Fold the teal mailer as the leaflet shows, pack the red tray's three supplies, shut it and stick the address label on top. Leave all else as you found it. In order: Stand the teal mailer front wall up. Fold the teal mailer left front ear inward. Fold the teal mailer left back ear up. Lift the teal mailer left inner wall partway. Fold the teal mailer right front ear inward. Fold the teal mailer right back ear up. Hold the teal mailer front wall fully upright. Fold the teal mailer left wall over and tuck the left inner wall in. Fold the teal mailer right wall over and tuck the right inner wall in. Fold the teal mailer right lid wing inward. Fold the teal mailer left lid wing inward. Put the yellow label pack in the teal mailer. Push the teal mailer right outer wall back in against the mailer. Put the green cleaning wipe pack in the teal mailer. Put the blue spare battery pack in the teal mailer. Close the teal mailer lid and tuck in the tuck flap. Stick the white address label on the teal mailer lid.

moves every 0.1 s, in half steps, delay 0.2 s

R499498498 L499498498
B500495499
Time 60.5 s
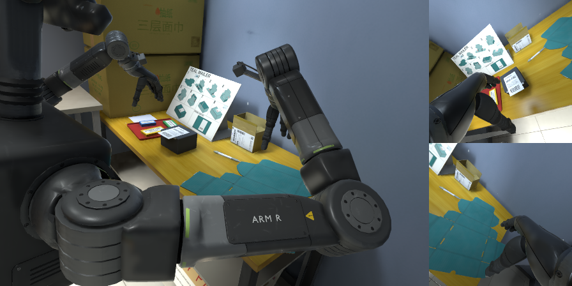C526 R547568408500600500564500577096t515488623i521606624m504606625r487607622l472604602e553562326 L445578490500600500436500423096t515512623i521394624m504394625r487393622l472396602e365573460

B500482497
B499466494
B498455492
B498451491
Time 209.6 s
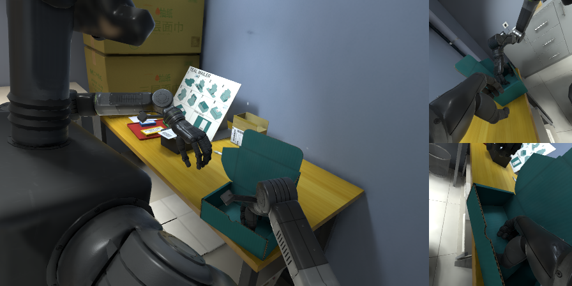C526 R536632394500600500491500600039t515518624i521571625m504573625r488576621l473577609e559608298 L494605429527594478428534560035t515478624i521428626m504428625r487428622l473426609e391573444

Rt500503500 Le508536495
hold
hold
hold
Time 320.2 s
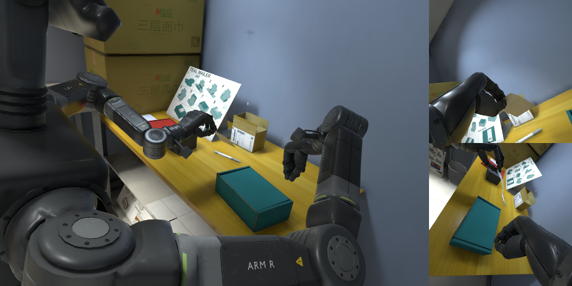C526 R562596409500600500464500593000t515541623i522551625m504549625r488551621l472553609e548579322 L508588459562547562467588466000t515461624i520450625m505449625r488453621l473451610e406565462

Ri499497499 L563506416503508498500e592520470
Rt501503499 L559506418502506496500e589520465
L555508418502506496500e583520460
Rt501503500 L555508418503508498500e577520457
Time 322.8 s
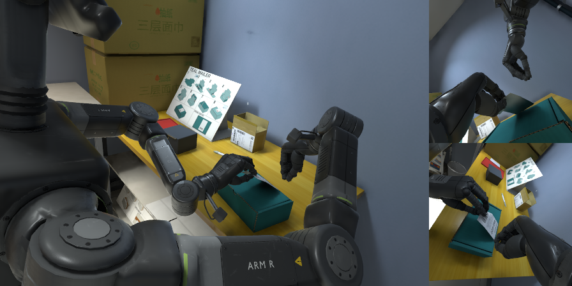C526 R558599413500600500464500593000t515541624i521551626m504549625r488551621l472553609e547581324 L536603418571542557467591474000t515460624i521450625m504448626r488453621l473451610e448580443

R446542546 L486526492
R461544532502502499500 L487524494
R480544517 L491522494
R493544504 L492518495
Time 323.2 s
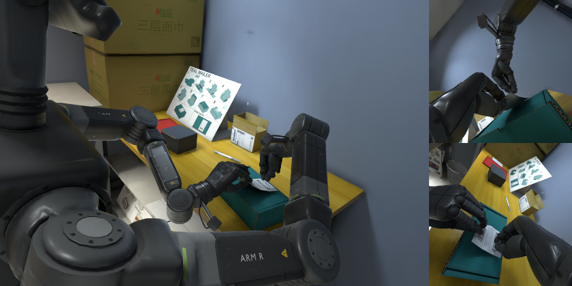C526 R548607422500600500464500593000t515541624i521551626m504549625r488551621l472553609e543584329 L534608416571542557467591474000t515460623i521450625m504449626r488453621l473451610e448583443

R499538498 L495510496
R499532498
R499518498
Ri500499500
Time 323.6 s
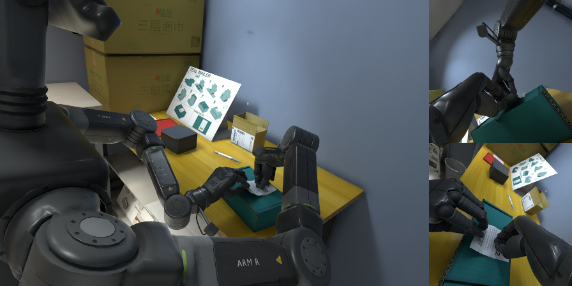C526 R547615423500600501465499594000t515541624i521550625m504549625r488551621l472553609e542589330 L533612416571542557467591474000t515461623i521451625m504449625r487451621l473451610e447586442

R501516497497500499500t502517494i499492497m500496498 Li500506498m500503499r501504498
Rt505531485i498484492m501493495
Rt506537479i497479489m501491494r500497500l500499500 L497496499499500498500
Ri497481490r500499500l500501500
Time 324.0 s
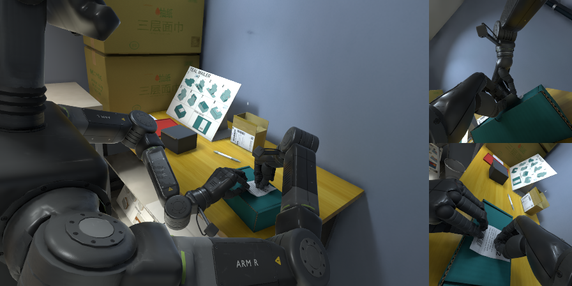C526 R547615424500600501465499594000t514542623i521549625m504548625r488551621l472553609e541590330 L533612416571542557467591475000t515462624i521451625m504449626r487450622l473451610e447586442

Rl500501500 Li499504498m500502499
Rt507531481i497481490 Lt500493498i500502499m500501499r501503499
L498494501t500499500i501500500m501500500r500501500
Rl500499500 Lt500501500i500499500m500499500r500499500l500499500
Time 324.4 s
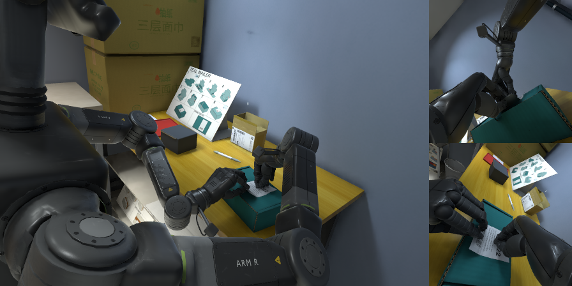C526 R547615424500600501465499594000t513547622i522548625m503549624r488550621l473553609e541590330 L533612416571542556467591474000t515462624i521451625m504450626r487450622l473451610e447586442

Lt500501499i500498500m500498500r500498500l500498500
Rt506524486i498485492m501493496 Lt500501499i500497500m500497500r500497500l500497500
Rt504516491i499490495m501495498 Lt499501499i500496500m500496500r500497500l500496500
Rt503508496i500494498m500498500 Lt499507500i500487501m500489500r500490499l500489500
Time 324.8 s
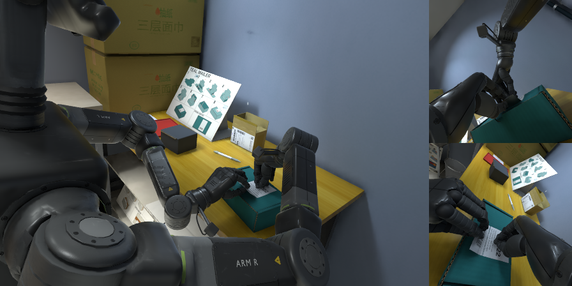C526 R547615424500600501465499594000t513547622i522548625m503549624r488550621l473553609e541590330 L533612416571542556467591474001t516466624i521450625m504448625r487448622l473450609e447586442

Rt502500499i500499500m500500501 Lt499509500m500490500r500489500l499487500
Rt500497500i499502501m500502501 L495498496t499509500i500491500r500491500l500493500
Rt500498500i500502501m500502501 L492498495t499506500l500494500
L486500490t499505500
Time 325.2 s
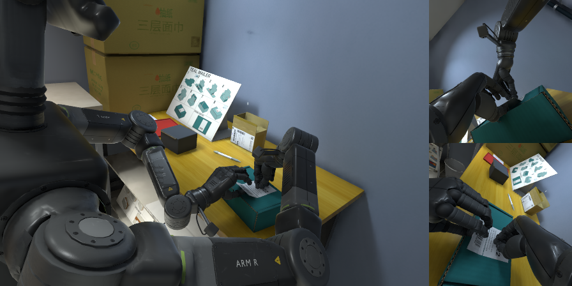C526 R547615424500600501465499594000t513543622i522548625m503549624r488550621l473553609e541590330 L533612416571542556467591474020t515473624i521438626m504438625r487438622l473438609e447586442

L480500487t499505500
Rt501507498i500499500m500500501 L476502484e491514501
Rt504522490i499491495m500496498 L472502482t499505501e487520501
R502512496t506534481i497484491m501492496 L471502480t498506501e486524500
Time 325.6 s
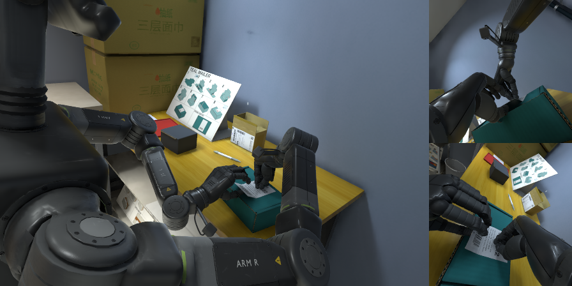C526 R546615424500600501465499594000t513542622i522548625m504549624r488550621l473553609e541590330 L531611415571541557468591474022t516473624i521436625m504437625r487435622l473434610e446587442

Rt506533481 L471500480e486524500
Rt505527484 L479500485e488518500
Ri498485492 L484502489t497506500
Rt507526484i498484491
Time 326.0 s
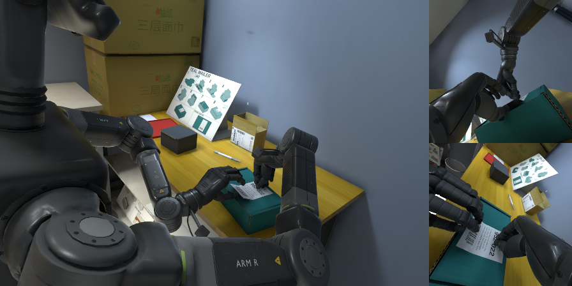C526 R546615423500600501465499594000t513551620i521546623m503548623r488550621l473553609e541590330 L527611412571541557468591474022t516473624i521436625m504436625r487435622l473434610e444591442

hold
Rt506525484i499484492
Rt504518489i499489495m502494498 L500500500t498507501
Rt503511493i501493497m501496499 L499486498e492506503
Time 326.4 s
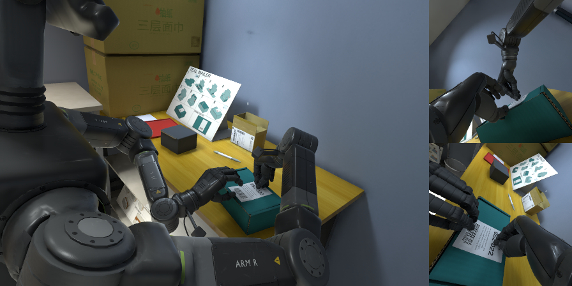C526 R546615423501600501465499594000t513551620i521546623m502548623r488550621l473553609e541590330 L526611411571541556468591474022t515474624i521436625m504436625r487435622l473434610e444592442

R501510497t502503497i503497499m501498500 L495470503498500504500e484506508
R501498497498504501500t501495500i504502501m501500501 L479456520491504513500t500503501r500501500
R500484496498508501500t498491502i501506503m500502503 L464448537485508521500t501495500
R490476492t498492502m500502502 L455450556483510525500t502492500
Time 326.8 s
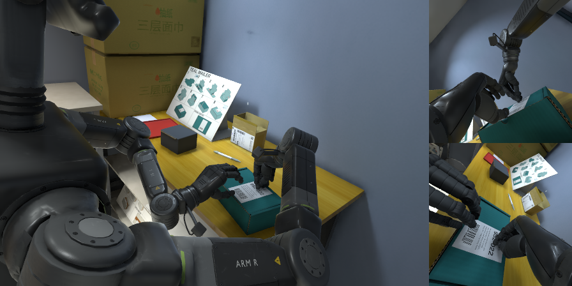C526 R547615423500600501466499594000t514550619i523545624m503548624r488551621l473553609e541590330 L525607413570546555464589472029t513480625i521436625m504436625r487435622l473434610e440591445

R478472488 L454460566481510526500t501492499e406436561
R460484478t498493501i501504501 L458466572481510526500e400430556
R450500473t497493501 L464466570481512526500e398428545
R456522476i502505501 L471466570484512527500e401428534
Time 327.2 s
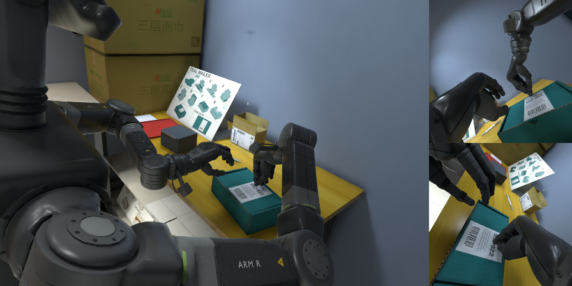C526 R544611422500600501469500595000t514548619i523547625m503548624r488551621l473553609e542589328 L517600424564562544448578465021t515472624i521436625m504436625r487436622l473434610e427582455

R473532484 L477466569485514528500
R487526491t497493501i503506502 L480466567485514528500
R495508496t496493501i503507502 L480466567485512528500
R494488494 L480466567485512528500
